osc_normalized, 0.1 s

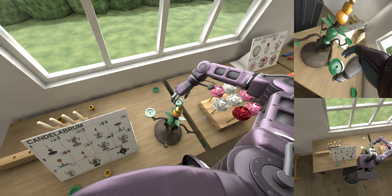R 417 -263 199, -3 2 -100, -21 98 3, 67, tips 12 -1 105, 20 78 105, 5 79 105, -8 34 55, -18 33 49. Base. Camera 121 -17 697, 56 -11 -82, -19 -98 0

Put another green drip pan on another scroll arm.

[-0.002, 0.001, 0.001, 0.000, 0.000, 0.000, -0.66, 0.000, 0.000, 0.000, 0.000, 0.000, 0.000, 0.000, 0.000, 0.000, 0.000, 0.000, 0.000, 0.000, 0.000, 0.000, 0.000, 0.000, 0.000]
